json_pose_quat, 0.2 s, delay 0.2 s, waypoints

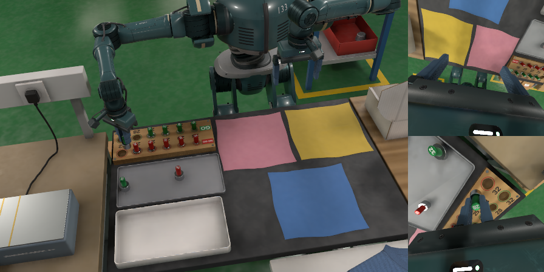R 356 -525 113, 0 0 -100, -67 -74 0, 16. L 416 22 314, 0 0 -100, 0 -100 0, 110. Base. Camera 1358 -334 1097, -70 5 -72, 15 99 -7
{"right": {"position": [0.356, -0.525, 0.113], "rotation": [0.002, 0.932, -0.362, 0.001], "gripper": 0.016}, "left": {"position": [0.416, 0.022, 0.314], "rotation": [0.000, 1.000, 0.000, 0.000], "gripper": 0.110}, "base": [0.000, 0.000, 0.000]}

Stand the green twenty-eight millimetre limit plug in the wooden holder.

{"right": {"position": [0.279, -0.502, 0.109], "rotation": [0.001, 0.932, -0.362, -0.002], "gripper": 0.010}, "left": {"position": [0.416, 0.023, 0.314]}, "base": [0.000, 0.000, -0.001]}
